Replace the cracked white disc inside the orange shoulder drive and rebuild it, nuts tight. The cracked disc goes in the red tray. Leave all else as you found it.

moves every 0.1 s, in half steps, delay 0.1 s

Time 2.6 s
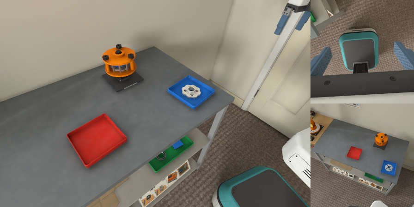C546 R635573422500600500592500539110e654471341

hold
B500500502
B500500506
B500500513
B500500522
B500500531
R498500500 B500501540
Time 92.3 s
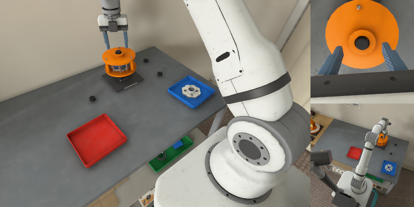C546 R458593424500600500599500514068e510500354

R500524500
R500534500
R500534502
R500528500
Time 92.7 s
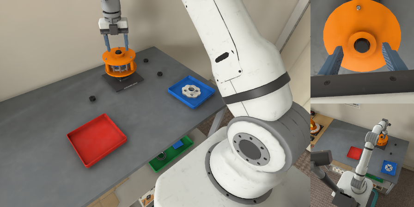C546 R458597424500600500599500514068e510502355

R500522498
R500514500
R500506500
hold
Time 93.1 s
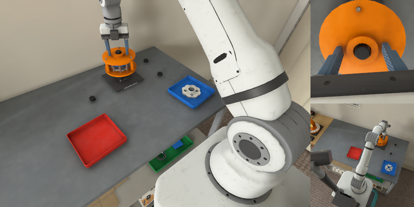C546 R458602424500600500599500514068e509504357

R500500500500500500475
hold
hold
hold
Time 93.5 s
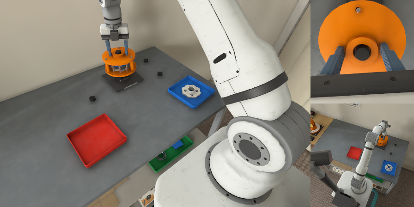C546 R458602424500600500599500514054e509504357

hold
hold
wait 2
R500484498
R500466498
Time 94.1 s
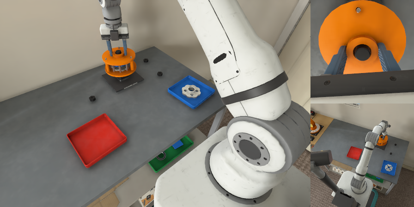C546 R458601424500600500599500514053e509503356

R500446500
R503444495
R516458473
R535478444
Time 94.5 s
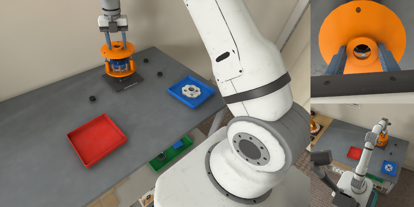C546 R459592422500600500599500514053e511498353

R554492411
R565496389
R571496380
R568498384
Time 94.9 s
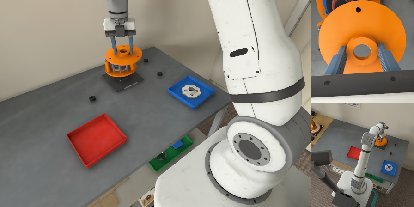C546 R471591402499600501599500514053e521484339

R558514400
R548538420
R535578442
R525612458
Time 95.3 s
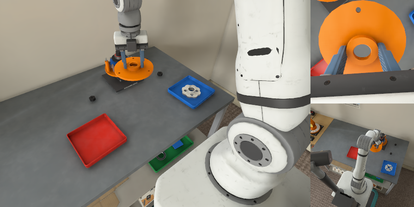C546 R481598386500600500599500514053e526479331

R516634473
R510636484
R506616493
R503590497
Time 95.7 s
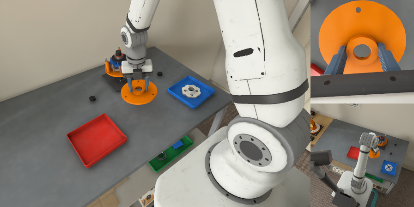C546 R483624382500600500599500514053e516488342

R500556498
R500534498502500500515
R500514500
R500504500
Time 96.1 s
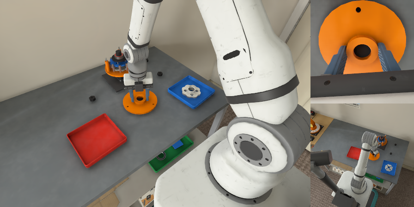C546 R483633381500600500599500514054e513493347

R500500500
hold
R500500500
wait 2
R500478500
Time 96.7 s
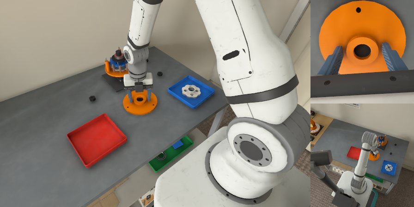C546 R483633382500600501599500514068e512493347

R500452502500500500469
R497416505
R493394513
R484378527
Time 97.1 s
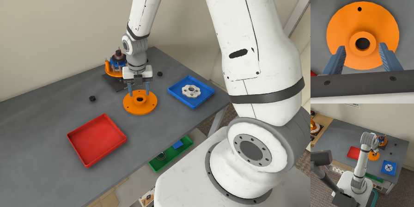C546 R483619383500600501599500514049e518485339

R474378544
R459390567
R449408587
R439434603
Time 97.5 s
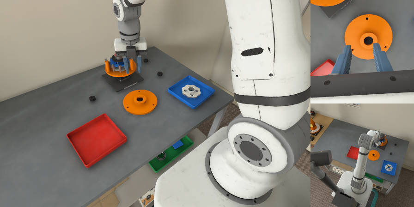C546 R477598392500600501599500514037e523481335

R435458613
R432480614
R436496607
R451510584
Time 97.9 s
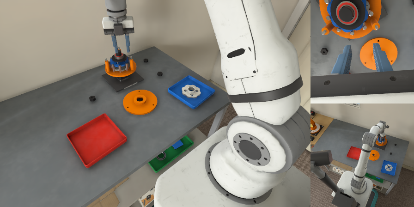C546 R464590414500600500599500514037e516490345

R467518558
R483516529
hold
hold
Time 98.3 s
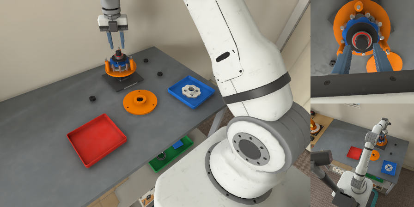C546 R458593424500600500599500514037e510500354

R500498500
hold
hold
R500516500500496500500
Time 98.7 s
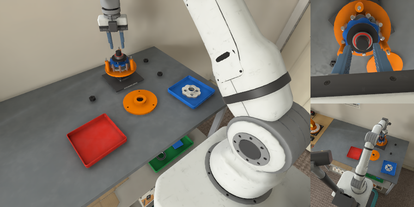C546 R458593424500600501599500514037e510500354

R500530500500492500500
R500536502
R500528502
R500522500
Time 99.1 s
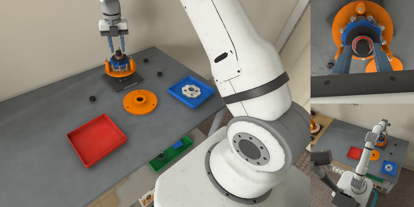C546 R458599424500600500599500517037e509503356

R500518498
R500510500
hold
R500500500
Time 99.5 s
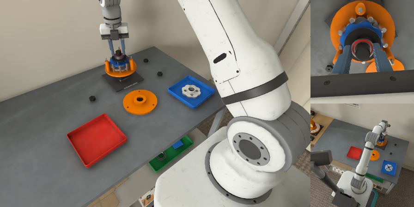C546 R458601424500600501599500517037e509503356

R500500500500500500477
hold
hold
hold
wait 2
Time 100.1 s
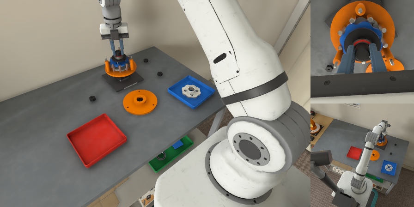C546 R458601424500600501599500517024e509503357

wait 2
R500486498
R500470498
R500456500
R500450500
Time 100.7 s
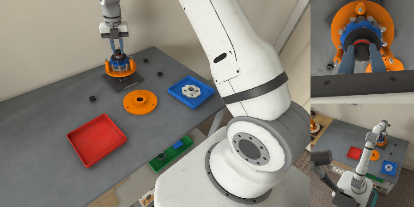C546 R458598424500600501599500517024e510502355

R500438500
R500426500
R500426498
R498436491
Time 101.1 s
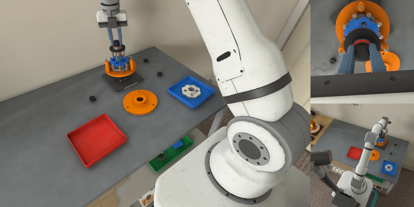C546 R458585424500600501599500517024e512498353

R495456464
R490476434
R485494399
R479508377
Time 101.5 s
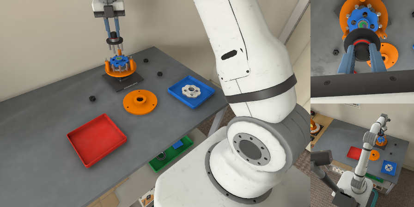C546 R457578418500600501599500517024e513493347

R479530369
R480552373
R484584394
R488606415
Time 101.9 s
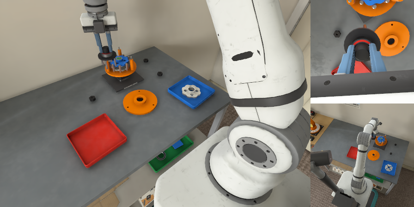C546 R453584393500600501599500517024e514485334

R492622443
R494622462
R498606481
R500582492
